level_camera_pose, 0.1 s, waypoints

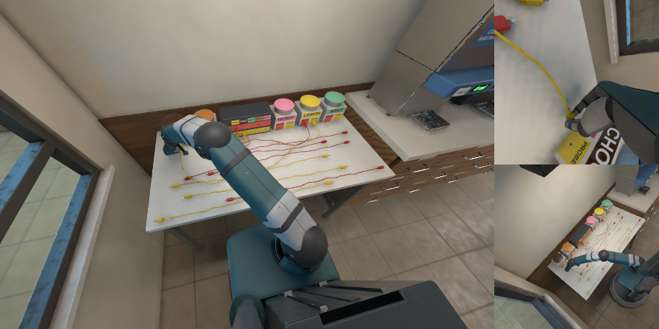R -368 694 581, 20 78 59, -90 39 -21, 1, tips 17 35 124, 16 57 125, 7 45 63. Base. Head -12 55. Camera 733, 0 82 57, 100 0 0
R408674395520578559410539479001t500500500i500500500m500500500 B500500500 E500500

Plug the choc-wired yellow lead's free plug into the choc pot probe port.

R409674396519578559410538479000t503525490i505477490m500499500 E501500
